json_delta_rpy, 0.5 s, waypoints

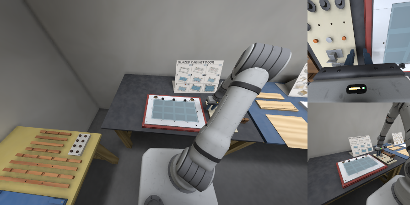R 494 -286 69, 0 1 -100, 7 100 1, 27. Base. Camera 0 152 738, 63 2 -78, 3 -100 0

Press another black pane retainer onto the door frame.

{"arm": {"position": {"x": -93.4, "y": -144.0, "z": -6.0}, "rotation": {"roll": 0.0, "pitch": 0.1, "yaw": 0.0}}, "base": {"forward": -0.1, "left": 0.0, "turn_left": 0.0}}
